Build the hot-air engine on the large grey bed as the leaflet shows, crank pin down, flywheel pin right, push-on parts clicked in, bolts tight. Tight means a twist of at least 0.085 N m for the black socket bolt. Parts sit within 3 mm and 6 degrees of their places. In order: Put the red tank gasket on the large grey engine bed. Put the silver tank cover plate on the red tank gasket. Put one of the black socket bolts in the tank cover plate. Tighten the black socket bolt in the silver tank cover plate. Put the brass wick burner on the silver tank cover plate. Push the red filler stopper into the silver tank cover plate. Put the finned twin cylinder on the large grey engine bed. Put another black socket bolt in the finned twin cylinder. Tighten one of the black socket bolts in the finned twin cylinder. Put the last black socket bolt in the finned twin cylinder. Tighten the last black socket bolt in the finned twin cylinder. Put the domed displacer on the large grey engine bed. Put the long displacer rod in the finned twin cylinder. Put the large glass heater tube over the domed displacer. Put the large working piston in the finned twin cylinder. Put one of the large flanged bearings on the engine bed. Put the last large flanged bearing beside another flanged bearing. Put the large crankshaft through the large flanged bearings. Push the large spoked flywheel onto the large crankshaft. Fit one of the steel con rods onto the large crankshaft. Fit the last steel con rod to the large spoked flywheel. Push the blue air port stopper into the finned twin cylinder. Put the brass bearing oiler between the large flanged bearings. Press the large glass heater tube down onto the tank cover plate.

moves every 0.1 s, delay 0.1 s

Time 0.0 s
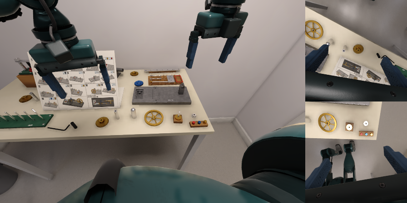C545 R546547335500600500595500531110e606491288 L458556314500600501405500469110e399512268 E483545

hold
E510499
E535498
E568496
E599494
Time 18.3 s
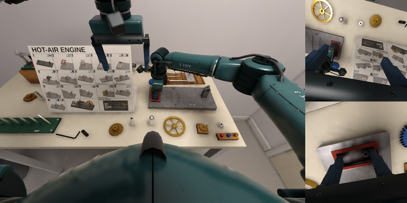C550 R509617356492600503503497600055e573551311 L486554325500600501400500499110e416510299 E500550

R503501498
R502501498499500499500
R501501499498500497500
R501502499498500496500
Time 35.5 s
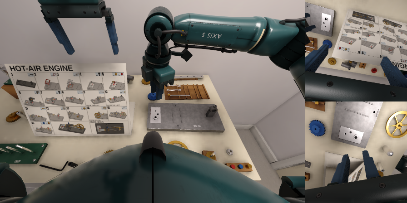C550 R509580321499600498547499412028e583529310 L466541325500600501400500499110e403509290 E500550

R500474500e499476500 L500474500e501477500
R500478500e500478500 L500478500e500479500
R500480500e500479500 L500480500e500479500
R500480500e500480500 L500480500e500479500
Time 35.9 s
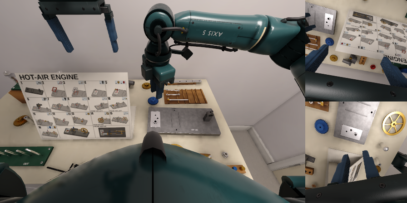C550 R509579321498600498547499412028e583529310 L466540325500600501400500499110e403508290 E500550

R500480500e500480500 L500480500e500479500
R500479500e500479500 L500479500e500480500
R500481500e500480500 L500481500e500481500
R500485500e500483500 L500485500e499482500
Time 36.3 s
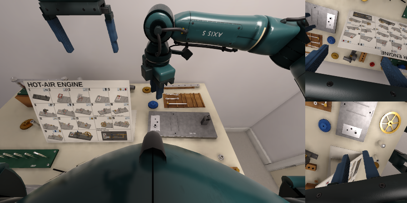C550 R509579321499600498547499412028e583529310 L466540325500600501400500499110e403508290 E500550

R500492500e500489501 L500492500e498488500
hold
hold
hold
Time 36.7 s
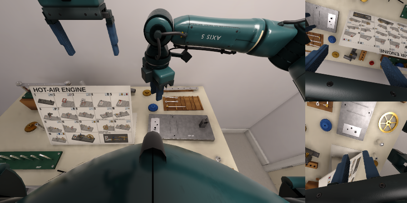C550 R509581321499600498547499412028e583530310 L466542325500600501400500499110e403509290 E500550

hold
hold
B499501498
B496503493
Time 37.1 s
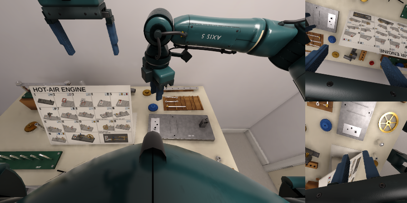C550 R509581321499600498547499412028e583530310 L466541325500600501400500499110e403509290 E500550

B493507485
B490510478
B487513471
R500500500 B483517464
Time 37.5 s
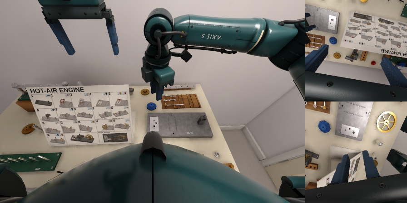C550 R509581321499600498547499412028e583530310 L466541325500600500400500499110e403509290 E500550

B481520457
B478523451
B476525446
B474528440
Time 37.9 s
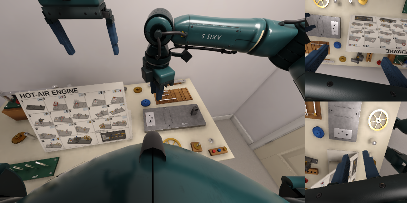C550 R509581321498600498547499412028e583530310 L466541325500600500400500499110e403509290 E500550

B472531435
B470533431
B468534428
B467535426
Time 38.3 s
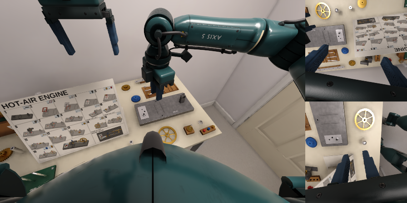C550 R509581321498600498547499412028e583530310 L466541325500600500400500499110e403509290 E500550

B466537422
B466538420
B465539419
B465539419
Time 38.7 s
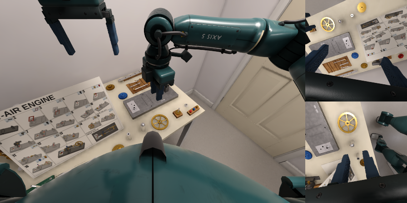C550 R509581321498600498547499412028e583530310 L466541325500600500400500499110e403509290 E500550

B466539419
B466539419
B466538421
B467536424
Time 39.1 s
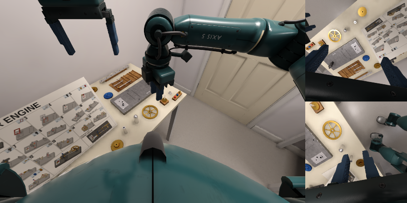C550 R509581321498600498547499412028e583530310 L466541325500600500400500499110e403509290 E500550

B468535426
B469533429
B471531433
B473529438
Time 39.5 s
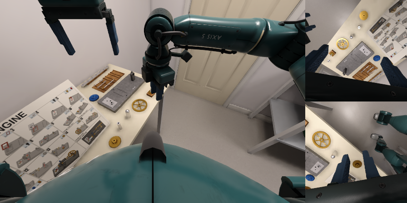C550 R509581321498600498547499412028e583530310 L466541325500600500400500499110e403509290 E500550

B475527443
B477524448
B479521454
B482518461
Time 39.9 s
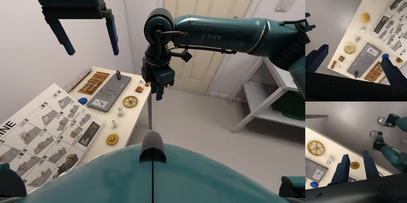C550 R509581321498600498547499412028e583530310 L466541325500600500400500499110e403509290 E500550

B485515467
B488512474
B492509481
B495505488
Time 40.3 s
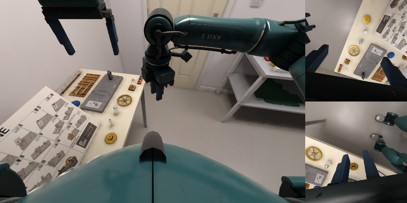C550 R509581321499600498547499412028e583530310 L466541325500600501400500499110e403509290 E500550

hold
hold
hold
hold
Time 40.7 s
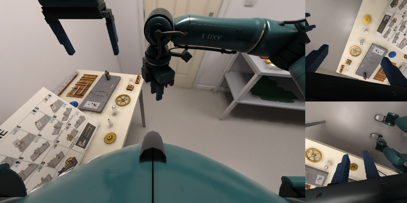C550 R509581321499600498547499412028e583530310 L466541325500600501400500499110e403509290 E500550

hold
hold
L495500506500494500460
L489500513500487500460
L482500519500480500460
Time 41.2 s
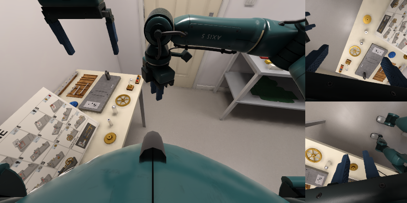C550 R509581321499600498547499412028e583530310 L465541326500600501400500495109e403509290 E500550

L477499524500474500460
L471498528500468500460
L465498529500464500460
L462498526500463500460e494499494
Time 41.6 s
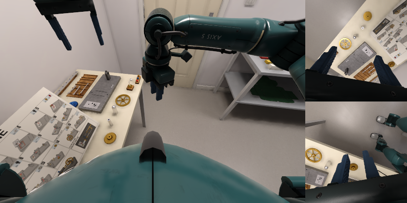C550 R509581321499600498547499412028e583530310 L455541336500600500410500457073e401510289 E500550

L461498523500463500460e494497493
L460498519501464501467
L458499516501464501500
L457499513500463500500
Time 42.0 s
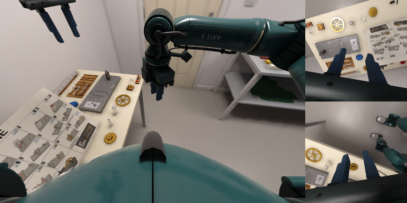C550 R509581321499600498547499412028e583530310 L437540347500600500447500415037e399510286 E500550

L456500511500463500500
L455502507500463501500
L456503504500464501500
L456504501501464500500
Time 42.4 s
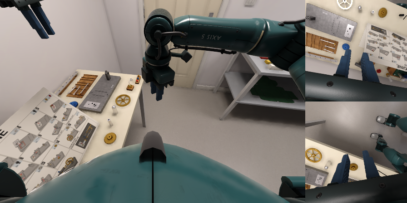C550 R509581321499600498547499412028e583530310 L417541351500600500502500400022e395511284 E500550

L456507499500463500500
L457509496500463501500
L457511493500463501500e488505486
L458513490500464500500e487506484
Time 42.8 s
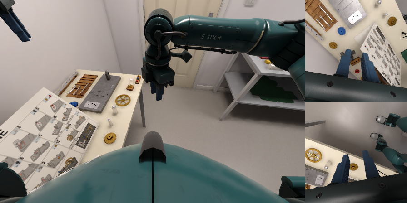C550 R509581321499600498547499412028e583530310 L398543350500600500556500417022e391514280 E500550

L460516487500464500500e486508484
L461520484500463500500
L463522482500463500500
L465526479500463501500
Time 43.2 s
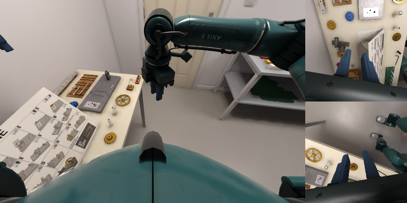C550 R509581321498600498547499412028e583530310 L380550345501600500592500461022e385517273 E500550

L467530477500463501500
L470534474500463500500
L473538472500463500500
L476542470499464500500
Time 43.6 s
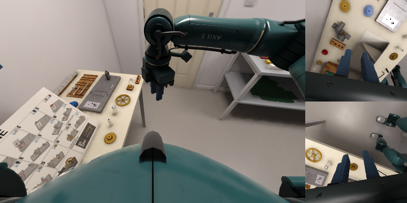C550 R509581321498600498547499412028e583530310 L365564334500600501598500518022e377525262 E500550

L480545469499465500500
L484547469500466500500
L487548468500467500500
L491549466500469500500
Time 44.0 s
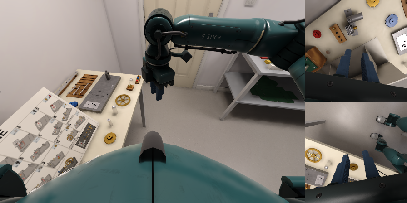C550 R509581321498600498547499412028e583530310 L355584321500600500575500566022e372535248 E500550

L493549466500471500500
L495545468500473500500
L497541469500476500500e502513473
L498531476500482500500e502513479
